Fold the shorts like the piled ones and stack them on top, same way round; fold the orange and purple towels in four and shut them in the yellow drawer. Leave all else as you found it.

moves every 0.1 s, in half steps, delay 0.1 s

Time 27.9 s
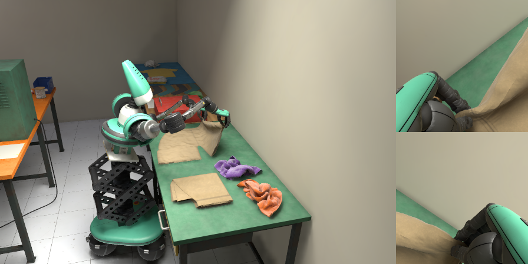C526 R547704707520598505595479523000t517537625i521552626m503548626r488547621l473549609e471666624 L516739808520598505405521477001t514466625i521450626m506449627r488453622l473451609e413744808

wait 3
B497502499
B491507495
B481514491
B472521487
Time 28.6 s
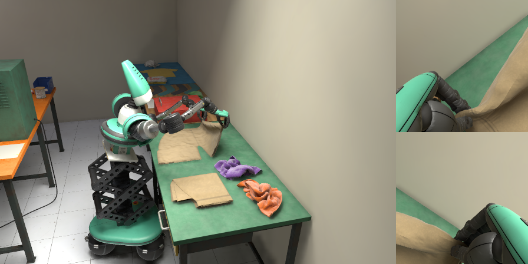C526 R543705706519598505596480521000t517537625i521552626m503548626r488547621l473549609e466666624 L513740807520598504405520478001t514466625i521450626m506449627r488453622l473451609e409744809

B465527483
B459532480
B455535478
B454537477
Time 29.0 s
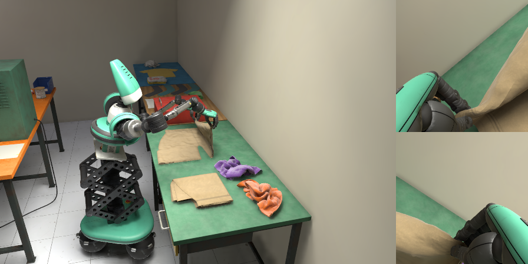C526 R521704702520598504597480516000t517537625i521552626m503548626r488547621l473549609e440666625 L497739805520598503404521483001t514466625i521450626m506449627r488453622l473451609e394744812

B454536477
B455535478
B459531480
B465527482
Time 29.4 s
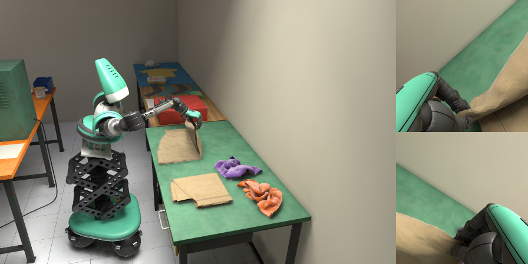C526 R496704699521598502597479509000t517537625i521552626m503548626r488547621l473549609e411666627 L479739803521598502403521490001t515466625i521450626m506449627r488453622l473451609e378744818

B473521486
B481515490
B490508495
hold
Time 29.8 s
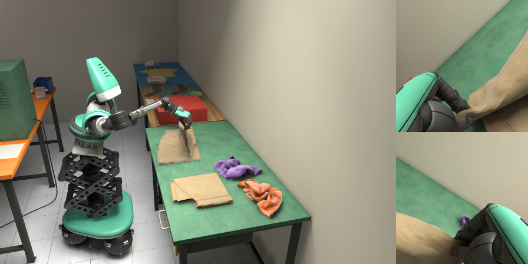C526 R485704699521598502598479506000t517537625i521552626m503548626r488547621l473549609e398666629 L472739803521598501403521493001t515466625i521450626m506449627r488453622l473451609e370744821

hold
hold
hold
hold
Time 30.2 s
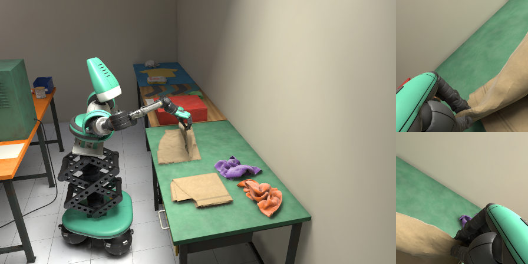C526 R486704698520598502598480506000t517537625i521552626m503548626r488547621l473549609e398666629 L472739803521598501402521493001t515466625i521450626m506449627r488453622l473451609e371744820

hold
hold
hold
hold
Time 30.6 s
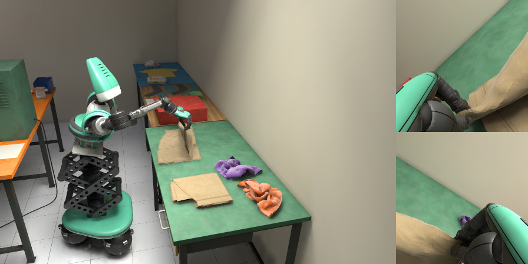C526 R486704698521598502598479506000t517537625i521552626m503548626r488547621l473549609e398666629 L472739803521598501402521493001t515466625i521450626m506449627r488453622l473451609e371744821

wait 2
R503498500 L500498500
R518498499500496500500 L503498497500496500500
R537498496500492500500 L506498492501492499500
R550500494500490500500 L509500489500490497500
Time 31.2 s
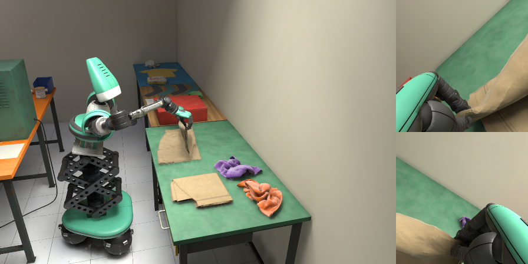C526 R490704698520598502597480509000t517537625i521552626m503548626r488547621l473549609e399666631 L473739802521598502403521490001t515466625i521450626m506449627r488453622l473451609e371744820

R554502493500488500500 L509500489500488497500
R547500492500486497500 L506500489502486496500
R533500491500484497500 L503500489502486496500
R517502492500488500500 L500500492503490497500
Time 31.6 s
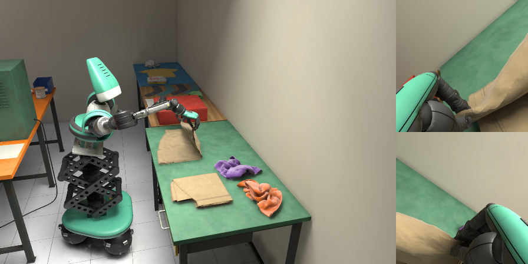C526 R499705697520598504596479519000t518538625i521552626m503548626r488547621l473549609e402667633 L475739800523597504405524481001t514466625i521450626m506449627r488453622l473451609e373745817

R503506494500492500500 L499502493503492497500
R488518493500494500500 L495504494
R475530488 L490506493500498497500
R468534486 L488506493500500494500
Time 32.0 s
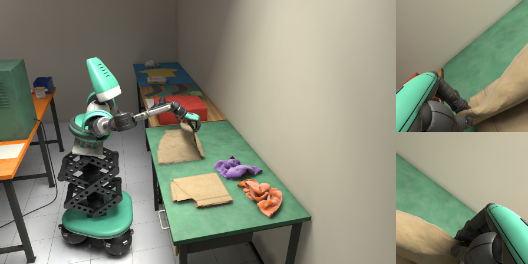C526 R498709695520598505595480523000t518538625i521552626m503548626r488547621l473549609e401669630 L474740798525597506406526477001t514466625i521450626m506449627r488453622l473451609e372746816

R466534488500500497500 L486506494
R466532490 L486506497502500496500
R468530492 L487506495502500496500
R466530490501500499500 L489506497502500496500
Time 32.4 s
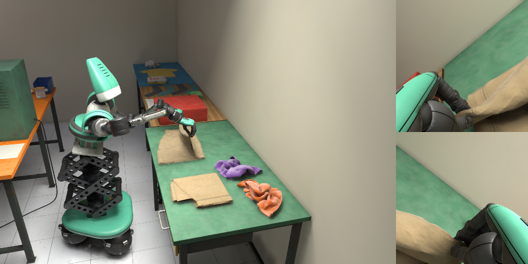C526 R491716693521598505595478523000t518538625i521552626m503548626r488547621l473549609e397673624 L471742797528596507407529478001t514466625i521450626m506449627r488453622l473451609e368749817

R466528490 L489504497
R466528490500500497500 L486504497500500497500
R466526493 L486504497502500496500
R466526493 L487506498502500496500
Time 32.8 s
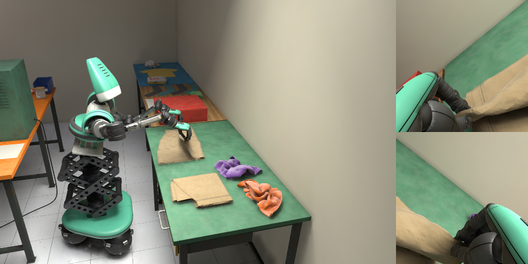C526 R484722691523597506594476523000t517538625i521552626m503548626r488547621l473549609e392678619 L469743796531595508408532478001t514466625i521450626m506449627r488453622l473451609e365751817

R466526493500500500500 L487506498502500496500
R466528493501500499500 L487506498500500497500
R466528493500500497500 L487506498500500497500
R466530493 L487506498502500496500
